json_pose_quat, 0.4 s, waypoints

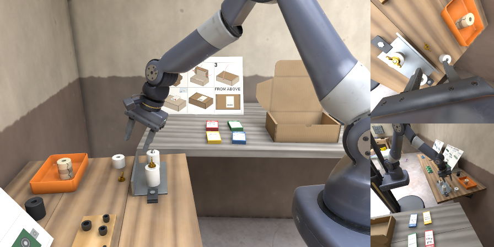R 534 -331 912, 37 -12 -92, 81 -44 38, 55. Base. Camera 482 437 1253, -11 -93 -35, -99 13 -1
{"arm": {"position": [0.534, -0.331, 0.912], "rotation": [0.151, 0.839, 0.507, 0.128], "gripper": 0.055}, "base": [0.000, 0.000, 0.000]}

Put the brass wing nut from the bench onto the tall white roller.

{"arm": {"position": [0.559, -0.320, 0.911], "rotation": [0.114, 0.613, 0.781, 0.042]}}
